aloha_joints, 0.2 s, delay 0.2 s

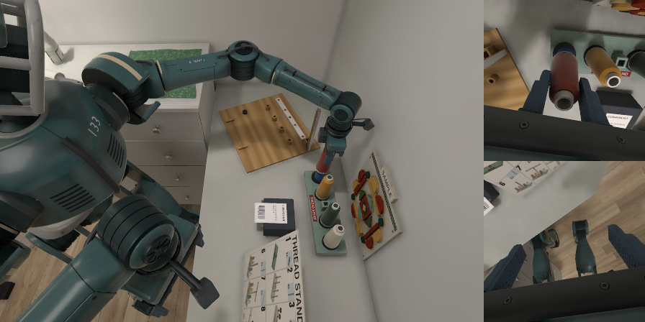R joints 112 32 -86 104 -68 100 -105, 399 -99 374, 0 0 -100, 0 -100 0, 110. L joints 88 47 -97 57 94 -82 26, 573 412 164, 0 0 -100, 28 -96 0, 36. Torso joints 274. Base. Camera 553 -143 858, -26 51 -82, 91 41 -4
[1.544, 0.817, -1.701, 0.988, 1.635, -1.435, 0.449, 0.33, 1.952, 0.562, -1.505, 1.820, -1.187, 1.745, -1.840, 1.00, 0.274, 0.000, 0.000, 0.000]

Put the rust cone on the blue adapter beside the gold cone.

[1.468, 0.798, -1.694, 0.956, 1.623, -1.368, 0.437, 0.29, 1.952, 0.563, -1.505, 1.820, -1.186, 1.745, -1.839, 1.00, 0.274, 0.000, 0.000, 0.000]
